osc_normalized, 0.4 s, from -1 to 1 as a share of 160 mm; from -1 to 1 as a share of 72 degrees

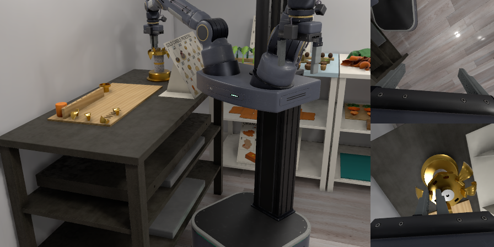R -29 -800 186, 0 0 -100, -27 96 0, 13. L 310 438 329, 0 0 -100, 9 100 0, 110. Base. Camera 1226 1123 581, -57 -74 -35, -79 61 -3

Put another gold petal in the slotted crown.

[0.019, 0.015, 0.098, -0.008, 0.001, -0.014, 0.77, 0.000, 0.000, 0.000, 0.000, 0.000, 0.000, -1.00, 0.000, 0.000, 0.000]
